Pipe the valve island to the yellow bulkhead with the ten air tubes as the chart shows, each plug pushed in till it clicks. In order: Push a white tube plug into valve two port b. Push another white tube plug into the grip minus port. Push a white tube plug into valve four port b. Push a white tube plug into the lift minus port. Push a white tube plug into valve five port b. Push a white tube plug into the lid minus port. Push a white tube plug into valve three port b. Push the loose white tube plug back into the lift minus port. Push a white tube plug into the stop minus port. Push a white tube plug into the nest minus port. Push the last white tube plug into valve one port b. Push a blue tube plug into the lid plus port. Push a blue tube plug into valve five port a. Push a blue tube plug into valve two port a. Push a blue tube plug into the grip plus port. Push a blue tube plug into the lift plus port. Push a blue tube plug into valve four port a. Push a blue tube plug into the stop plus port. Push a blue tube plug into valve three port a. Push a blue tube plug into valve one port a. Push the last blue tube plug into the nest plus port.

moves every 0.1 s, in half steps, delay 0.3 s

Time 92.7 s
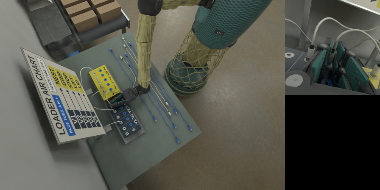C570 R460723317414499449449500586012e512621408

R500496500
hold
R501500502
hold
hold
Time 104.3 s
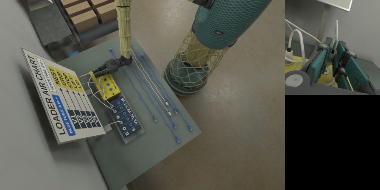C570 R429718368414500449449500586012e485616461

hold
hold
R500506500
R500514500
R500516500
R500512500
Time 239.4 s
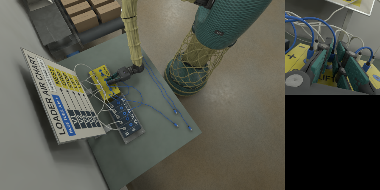C570 R450723356414499449449500586012e487622449

R500506500
R501496502
hold
R503498501
hold
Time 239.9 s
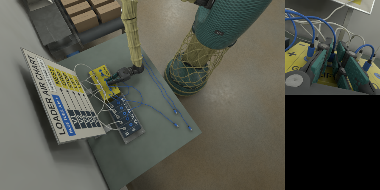C570 R450724356414499449449500586012e487623447

hold
hold
R503500501500500500510
R503500501500500500509
hold
R500498500
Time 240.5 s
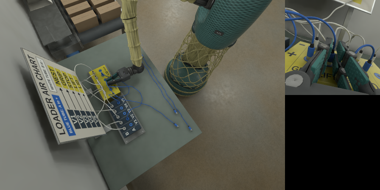C570 R450724356414500449449500586012e487623448

hold
R509496505
R520490511
R537478521
R551464528e504468520
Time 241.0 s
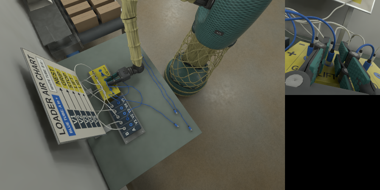C570 R450724356414500449449500586021e487623448

R555438533500500500500e508448534
R556414531499500498513e512434549
R563406515500504489500e517428551
R571412489503508475500e522432541
R584442458502512462500e523450508
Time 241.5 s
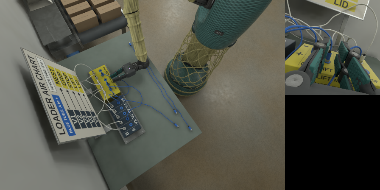C570 R461716362414500448448500586021e488615454

R594476434501516456500e524474468
R597502420503518451500e525490442
R596512418502520447500e524498433
R596514418499522446500e524504429
R594516419500524448500
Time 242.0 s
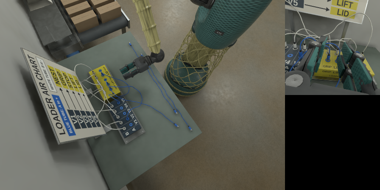C570 R482698356413523456457512590034e493601458

R592516420501526450500
R594516419499528451500
R594516419499530451500
R594516419499530452500
R592514420498532455500
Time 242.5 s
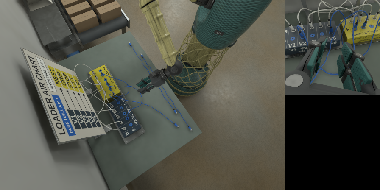C570 R508702334427563474488525596034e501603438

R594514419497534456500
R594516419497536456500
R593516417497536458500
R589522419499534461500
R587530424498532464500
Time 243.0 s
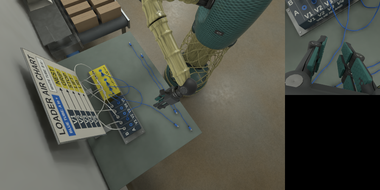C570 R534707312456590492529523593034e509612417

R568546439498528470500
R545560457499522477500
R521568478497516484500e497562482
R506562493497512488500e488548497
R496544502500508494500e490528502
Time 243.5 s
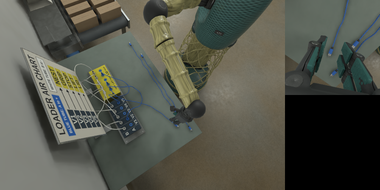C570 R558714291489599500562506578034e519627398

R496526502
R498512501
hold
R498500501499500498500
hold
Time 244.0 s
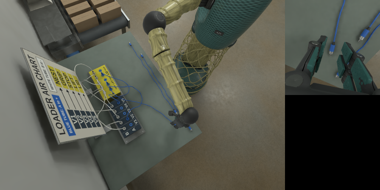C570 R561728288499600501570500572034e519638395

R500502500500500500490
R503508501
R503518501500498500500
R504532500498494501500
R504544500498490501500
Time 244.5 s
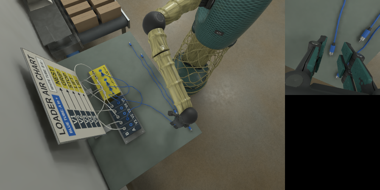C570 R561728289500600501570500572033e518638395

R504540500
R503532501499496498500
R501522502
R501516502
hold
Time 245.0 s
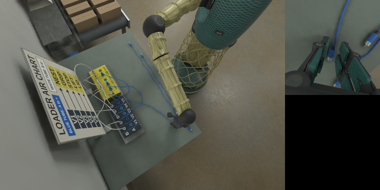C570 R562737289500600500566500575024e519642394

hold
R500498500500500500476
hold
hold
hold
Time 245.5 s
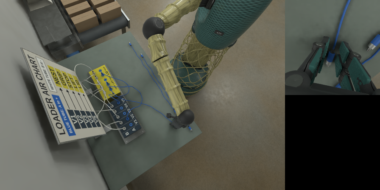C570 R562741289501600500565500576024e519645394

hold
R500500500
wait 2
R500488500
R500474500499500503500
R500454500500498506500
R496440502500494511500
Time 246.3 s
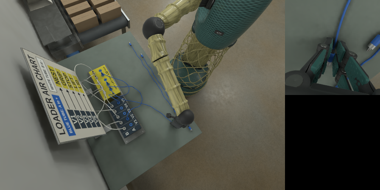C570 R562741289501600500565500576012e519645394

R486428504500488520500
R472422510500482530500
R450424515502478540500e515430511
R432432520502476547500
R419450523503474549500
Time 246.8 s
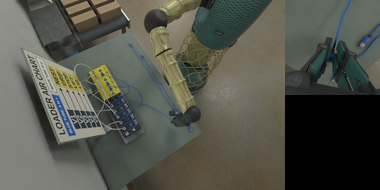C570 R559726290489599499559508580012e520635395

R411466527504474550500
R409476525504474550500
R409478525504472550500
R410478527505472552500
R410478529505474552500
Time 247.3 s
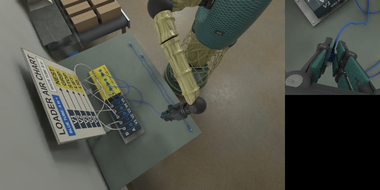C570 R539711296449586493531526591012e523617400

R410480527506474550500
R410480527506474550500
R410480527506474550500
R410478527507472552500
R406480529507472552500
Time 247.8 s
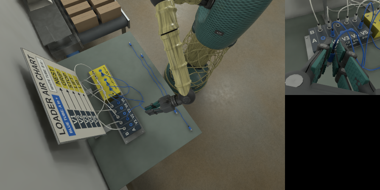C570 R514706303419554478493528596012e524605405

R404486530506474550500
R408502528506476545500
R417522524506478539500
R436546518504482529500e487538486
R459562511503488516500e492550475
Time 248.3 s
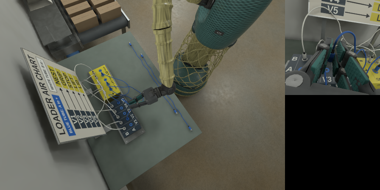C570 R489701311410515458460511591012e523600409

R480560504501496508500
R493550503
R498534501
R498520501
R501510502
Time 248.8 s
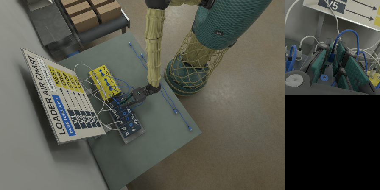C570 R476714314414500449449500586012e520611406

hold
hold
hold
hold
R499508498
R499516498
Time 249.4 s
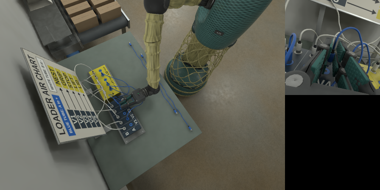C570 R476718314414500449449500586012e519615404

R502516499
R502512499
R500512500
R500516500
R500524500e504512490
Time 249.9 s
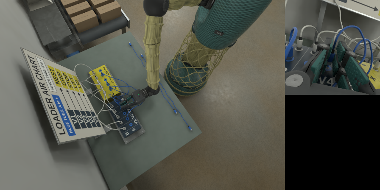C570 R476721314414500449449500586012e519617403

R500528500
R499526498
R499516498
R499506498
R500498500
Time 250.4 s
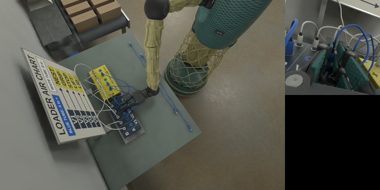C570 R476724314414498449449500586012e519620401

hold
R500500500
hold
hold
R502500499500500500510
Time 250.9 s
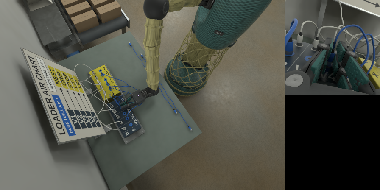C570 R476724314414500449449500586012e519620402

R502500499500500500509
hold
hold
R506498504
R515494509
R532482519
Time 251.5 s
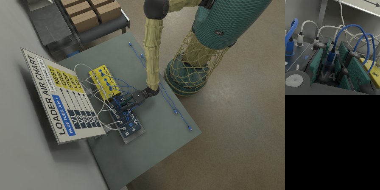C570 R476724314414500449449500586021e519620402

R549466529
R558442534500500500513e517438519
R556414535502500499500e520416533
R547404545510496498500e517396556
R532412567524490496500e510384585
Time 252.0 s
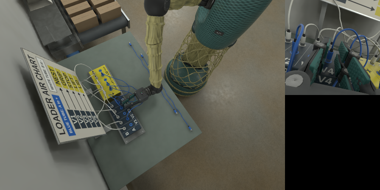C570 R482720318414500449449500586021e520615403

R516436593536484493500e504382607
R503470614545480489500e500392619
R493498622552478489500e500406624
R489512624554476488500e509416620
R489514622555476486500e521420613
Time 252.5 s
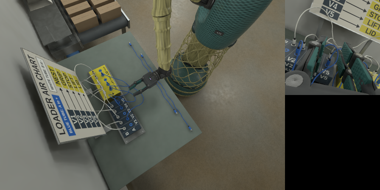C570 R493699334419512443442488580034e523587422

R490514619555478487500e537424597
R491514619555478487500e553430580
R491516619555476486500e567432561
R490514621555476486500
R490512619555476486500
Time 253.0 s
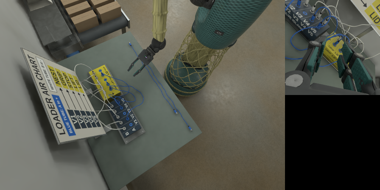C570 R491701367436549441424461552034e527564452

R490514619556476483500
R489514622555474481500
R490514626553472482500
R490512630551472481500
R488516631547470478500
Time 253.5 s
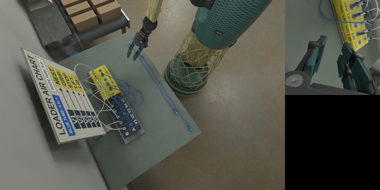C570 R489706400456581461410457510034e544550463

R490522630541470474500e481508506
R490534619532470473500e453518522
R489552598522472475500e430530530
R495564565515478479500e420540521
R498566531509484485500
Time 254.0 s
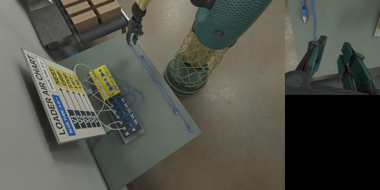C570 R487710434481598491407479468034e549548464

R500556506505490491500
R503538501502494495500
R501518502
hold
R502500499
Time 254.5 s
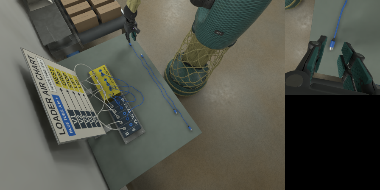C570 R485726449499600500413499450034e530558468

hold
hold
R500508500500500500490
R501522497
R500538494
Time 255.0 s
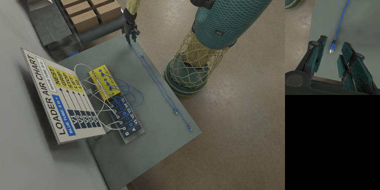C570 R485729449500600500414500449034e527560468

R499546492
R500542496
R501530497500502500500
R502520499
R502512499
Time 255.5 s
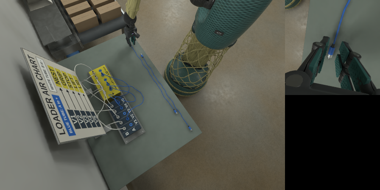C570 R485737448500600500414500449024e522565464

R500506500
hold
hold
R502498499500500500476
hold
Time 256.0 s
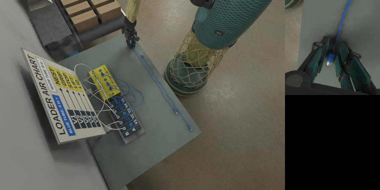C570 R485742448500600500414500450024e518569461

hold
hold
hold
hold
R502488499
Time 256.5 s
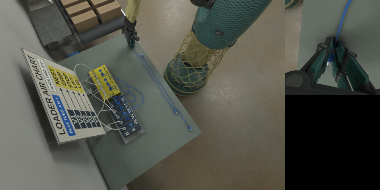C570 R485742448500600500414500450012e518569462

R500474500
R499454498498504505500
R500440496495510509500
R495430489489520515500
R485426480483528522500
R473430468479534528500
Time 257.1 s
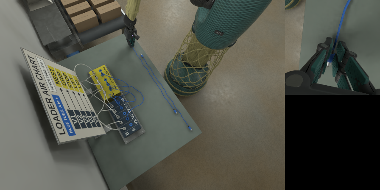C570 R485737448499600499413499451012e522565463

R467438458476538530500
R460450447474538531500
R454462443471538530500
R452472438467536529500e490504507
R452478438462534529500e470514517
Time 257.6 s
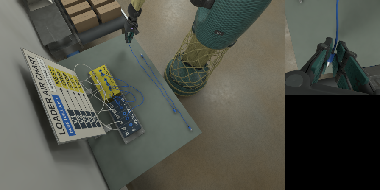C570 R480718441475596487406473479012e538552468

R453482440460532528500e452524531
R453482440456530525500e438532544
R455482439454526524500
R455482439453524522500
R455482441450520521500
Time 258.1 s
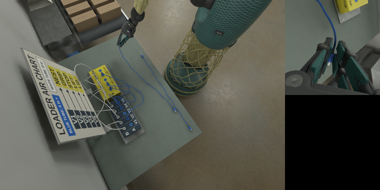C570 R467710424445579473416450522012e535554470

R455482441448516520500e401584574
R455482441447514518500e401594568
R454484437446512516500e403606558
R455486434444510517500e407616546
R456492436444508517500e413624530
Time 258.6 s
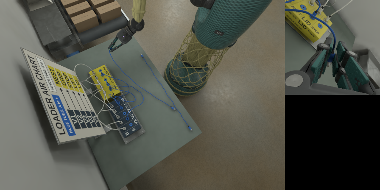C570 R454705408425551458435455562012e513569486

R455504439447506514500e420628516
R459520444453502513500e425640512
R466540456462500512500e437632500
R475556472473498507500
R486558482484498504500e470582485
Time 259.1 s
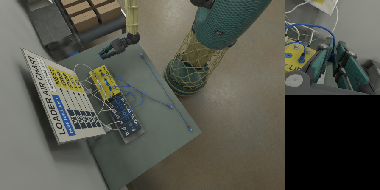C570 R441702391415516450448484584012e490599495

R496550491e479560487
R501538497
R500524500
R500514500
hold
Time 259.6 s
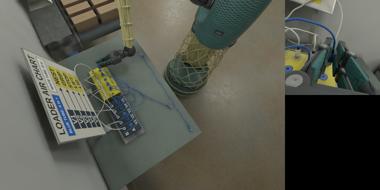C570 R434715383414500450450500586012e479624492

hold
hold
hold
hold
hold
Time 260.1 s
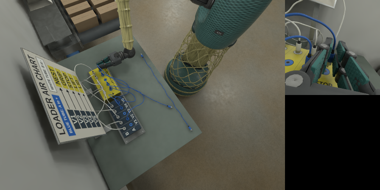C570 R434718383414500449449500586012e478627490

hold
hold
hold
hold
hold
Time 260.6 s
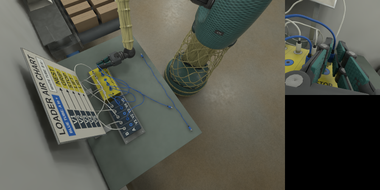C570 R434718383414500449449500586012e478627490

hold
hold
hold
hold
hold
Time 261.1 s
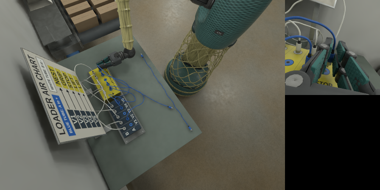C570 R434718383414500449449500586012e478627490

hold
hold
hold
hold
hold
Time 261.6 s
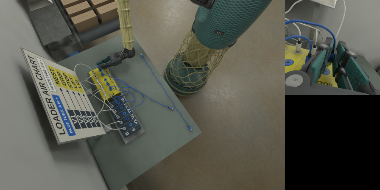C570 R434718383414500449449500586012e478627490

hold
hold
hold
hold
hold
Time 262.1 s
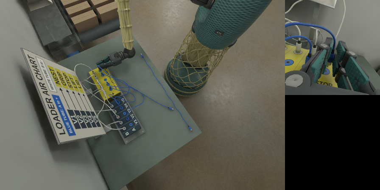C570 R434718383414500449449500586012e478627490

hold
hold
hold
hold
hold
